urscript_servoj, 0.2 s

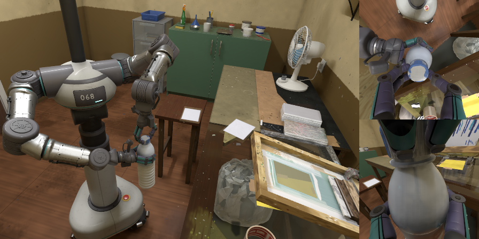R joints 80 16 72 81 26 -20 -37, 369 124 106, 9 98 -17, 100 -9 0, 39, tips 0 -26 95, 8 23 96, -8 24 96. L joints 130 21 48 89 -50 -71 -35, 369 107 175, 0 -1 -100, -15 99 -1, 22, tips 0 16 95, 8 -18 97, -8 -16 96. Torso joints 235. Camera 905 -120 641, -70 46 -55, 51 86 6
servoj([1.3977, 0.2715, 1.2651, 1.4065, 0.4501, -0.3512, -0.6478]) # right
rq_move(137) # right
set_thumb([0.000, -0.026, 0.095]) # right
set_index([0.008, 0.023, 0.096]) # right
set_middle([-0.008, 0.024, 0.096]) # right
servoj([2.2758, 0.3605, 0.8390, 1.5513, -0.8646, -1.2312, -0.6044]) # left
rq_move(188) # left
set_thumb([0.000, 0.016, 0.095]) # left
set_index([0.008, -0.018, 0.097]) # left
set_middle([-0.008, -0.016, 0.096]) # left
set_torso([0.235])

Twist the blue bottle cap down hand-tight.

servoj([1.4027, 0.2715, 1.2606, 1.4057, 0.4511, -0.3544, -0.6416]) # right
rq_move(183) # right
set_thumb([0.000, 0.001, 0.087]) # right
set_index([0.008, -0.002, 0.086]) # right
set_middle([-0.008, -0.002, 0.086]) # right
servoj([2.2478, 0.3877, 0.8914, 1.5586, -0.9185, -1.2582, -0.9421]) # left
rq_move(233) # left
set_thumb([0.000, -0.009, 0.080]) # left
set_index([0.008, 0.007, 0.086]) # left
set_middle([-0.008, 0.005, 0.087]) # left
